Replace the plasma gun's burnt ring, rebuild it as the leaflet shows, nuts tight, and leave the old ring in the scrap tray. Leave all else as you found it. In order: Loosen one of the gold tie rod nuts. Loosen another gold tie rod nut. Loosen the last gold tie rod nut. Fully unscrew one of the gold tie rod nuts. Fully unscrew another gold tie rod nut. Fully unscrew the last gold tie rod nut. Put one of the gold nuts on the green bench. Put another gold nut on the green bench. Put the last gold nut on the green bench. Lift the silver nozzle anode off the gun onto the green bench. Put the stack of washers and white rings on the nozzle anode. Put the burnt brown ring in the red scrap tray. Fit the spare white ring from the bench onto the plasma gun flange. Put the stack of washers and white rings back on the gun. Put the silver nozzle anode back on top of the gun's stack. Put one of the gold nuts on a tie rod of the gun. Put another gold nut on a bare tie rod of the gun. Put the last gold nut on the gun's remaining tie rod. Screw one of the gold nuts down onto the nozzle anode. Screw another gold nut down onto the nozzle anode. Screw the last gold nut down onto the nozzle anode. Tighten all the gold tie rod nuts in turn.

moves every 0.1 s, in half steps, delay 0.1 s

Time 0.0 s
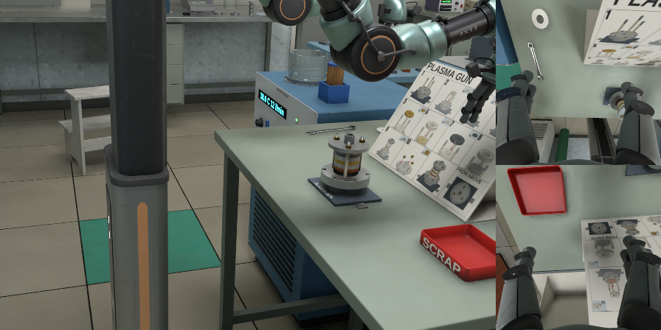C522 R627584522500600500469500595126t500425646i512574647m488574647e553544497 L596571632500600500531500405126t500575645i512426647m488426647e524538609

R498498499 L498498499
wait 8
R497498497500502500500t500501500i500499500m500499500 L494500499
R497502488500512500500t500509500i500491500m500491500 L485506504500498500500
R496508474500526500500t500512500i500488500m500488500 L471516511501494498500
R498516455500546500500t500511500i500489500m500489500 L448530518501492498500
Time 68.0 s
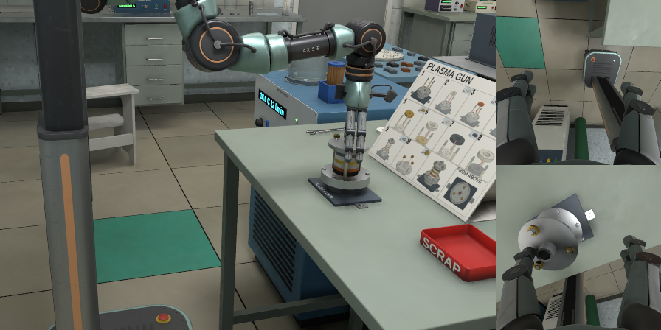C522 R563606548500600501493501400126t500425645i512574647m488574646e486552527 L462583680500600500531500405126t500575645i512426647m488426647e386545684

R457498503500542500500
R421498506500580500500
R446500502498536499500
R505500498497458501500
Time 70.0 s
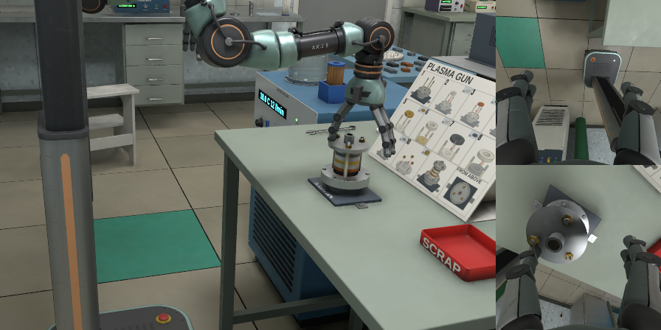C522 R564605552500600501566501425124t500433648i512574647m488574646e488551531 L462583680500600500531500405126t500575645i512426647m488426647e385545684

R492502512500612500500t500496499
R501500470498614499500t500496498
R473500453498608499500t500495498
R431502473500606500500t500497499
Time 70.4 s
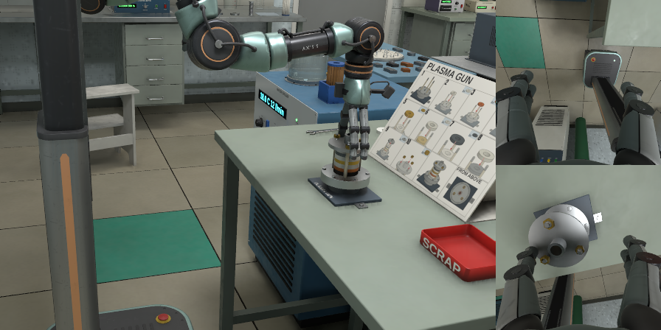C522 R561605550500600500489500401126t500426646i512574647m488574646e484552527 L463584681499600499531500405126t500575645i512426647m488426647e386545684

R433500494500564500500t500498499
R482498496499488502500
R529500500499430502500
R545500503499408502500t500504502
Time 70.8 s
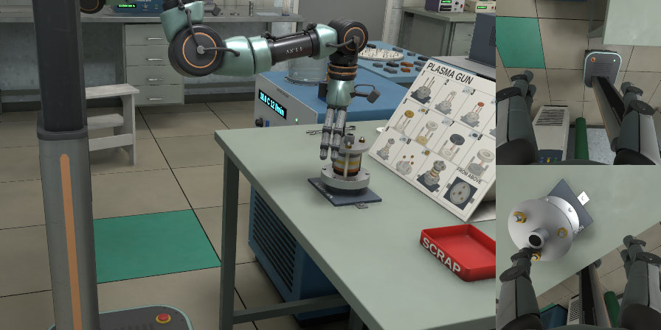C522 R556605549500600501485501401126t500421643i512574647m488574646e481553525 L462583680500600500531500405126t500575645i512426647m488426647e386545684

R545500507500402500500t500505502
R540498509500404500500t500505502
R538498513499404497500t500505502
R537498519499406497500t500506503
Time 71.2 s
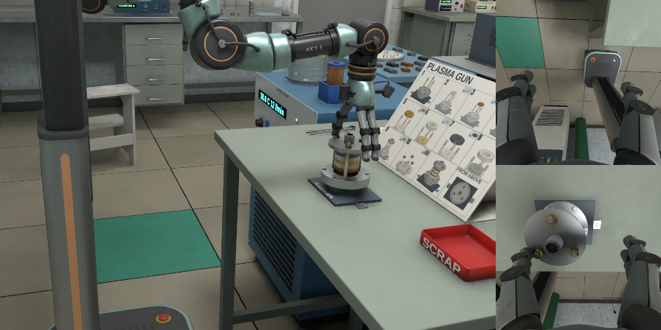C522 R566606552500600501553501415126t500422644i512574647m488574646e489551531 L462583680500600500531500405126t500575645i512426647m488426647e385545684

R538498523498406499500t500507503
R537500530500406500500t500508504
R536500536501406498500
R532498545501406498500t500510504
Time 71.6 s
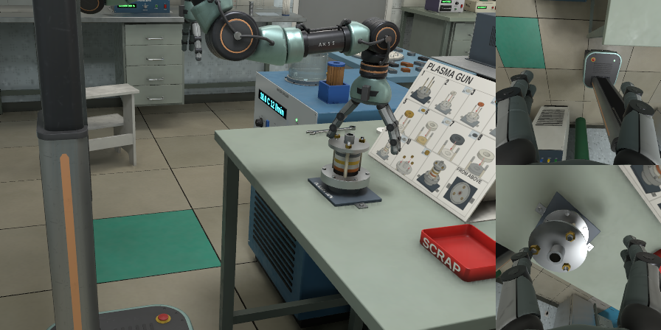C522 R573606559499600501595501469126t500420644i512574647m488574646e497547539 L462583681500600500531500405126t500575645i512426647m488426647e386545684

R524498535501424498500
R512496508500460496500t500513505
R504496491502488496500t500513505
R498500490
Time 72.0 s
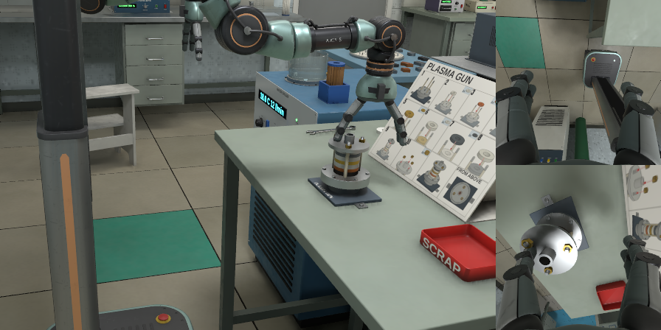C522 R576605562499600500600501504126t500428647i512574647m488574646e499545542 L462583680500600500531500405126t500575645i512426647m488426647e386545684

R498500495t500505502
Rt500503501
hold
R499496497t500501500
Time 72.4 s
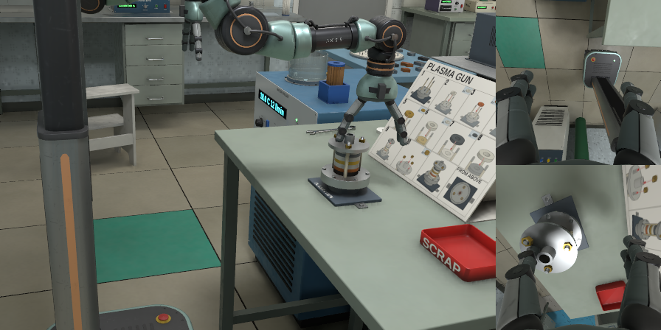C522 R576605562499600501600501504126t500430647i512574647m488574646e500545542 L462583680500600500531500405126t500575645i512426647m488426647e385545684

R499482497t500500499
R501470492t500499499
R504468482t500497499
R504480476
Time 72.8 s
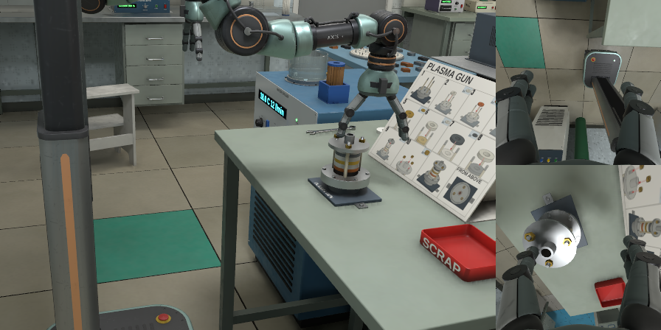C522 R577600560500600501600500504126t500429647i512574647m488574646e500545540 L462583680500600500531500405126t500575645i512426647m488426647e385545684

R506504476t500496499
R504524482
R501530492
R502524495
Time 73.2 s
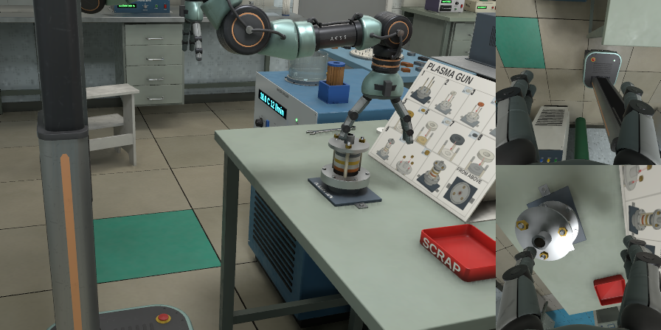C522 R578603557500600501600500504126t500426646i512574647m488574646e501545538 L462583680500600500531500405126t500575645i512426647m488426647e385545684

R509510489
R508500493498484499500
R495498515499446497500
R483500534501416498500
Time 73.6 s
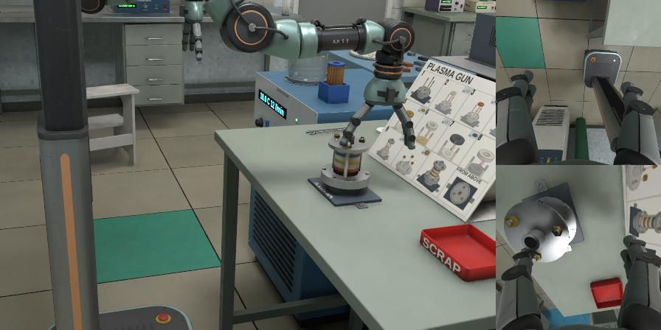C522 R579606558500600501598500521126t500422644i512574647m488574646e501544539 L462583681500600500531500405126t500575645i512426647m488426647e385545684

R475498535500406500500t500504501
R473498532500406500500t500505502
R468500527501404498500
R467500525501404498500t500506503
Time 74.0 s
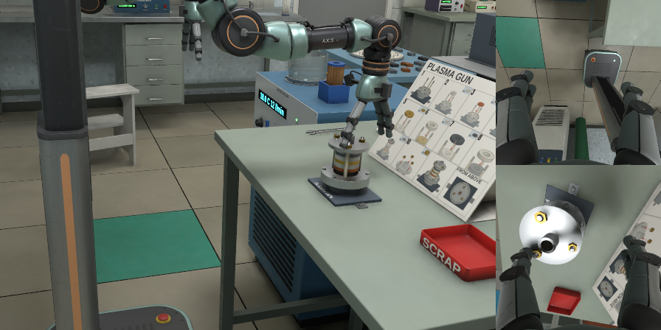C522 R572605565499600500563500578126t500421644i512574647m488574646e496547543 L462583680500600500531500405126t500575645i512426647m488426647e386545684

R463500525501402498500t500507503
R456498524501402498500t500508503
R451498517503406499500t500509504
R444498512502406501500t500509504
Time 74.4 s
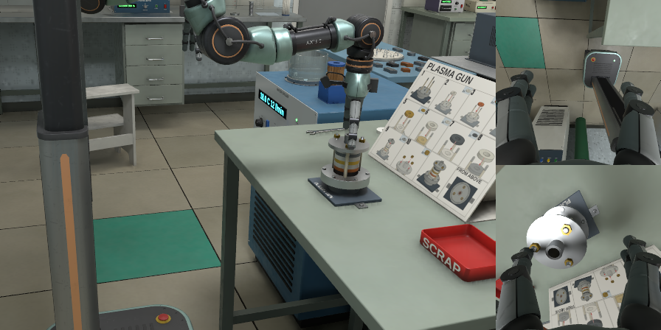C522 R564605569500600500497500600126t500422644i512574647m488574646e488552545 L462583680500600500531500405126t500575645i512426647m488426647e386545684

R439500503502406501500t500509504
R466500507502444501500t500510504
R526500525502522501500
R570500514501588503500t500509503
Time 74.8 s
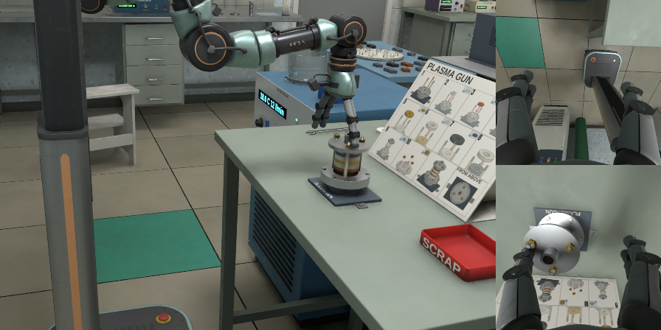C522 R560605571501600500465500594126t500427646i512574647m488574646e484553546 L462583680500600500531500405126t500575645i512426647m488426647e386545684

R577500465501612503500
R550502433502614501500t500503501
R503502444501612498500t500499500
R486502478501610498500t500497499
